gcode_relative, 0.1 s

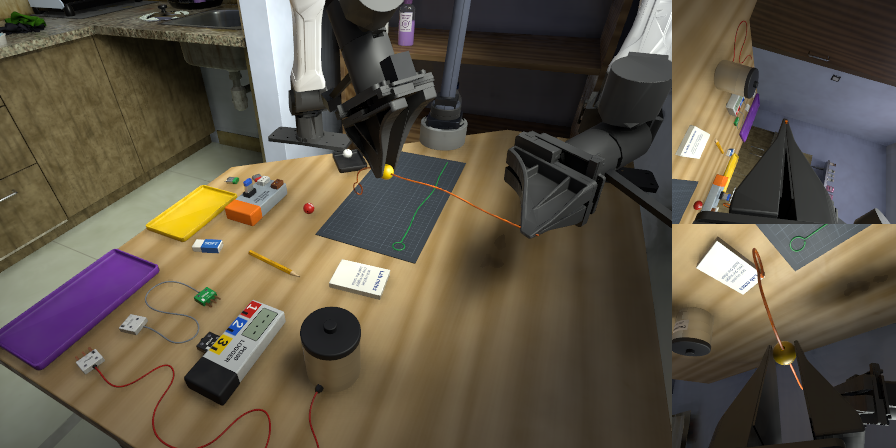R 412 -27 150, 30 45 -84, -85 52 -2, 19. L 505 152 157, 73 -66 -17, 15 -9 98, 0. Camera 864 91 411, -73 -31 -60, -36 93 -4

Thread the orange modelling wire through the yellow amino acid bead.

T1 G91 G1 X-0.5 Y-0.8 Z-0.2 A-0.3 B-0.1 C-0.1 S18.0
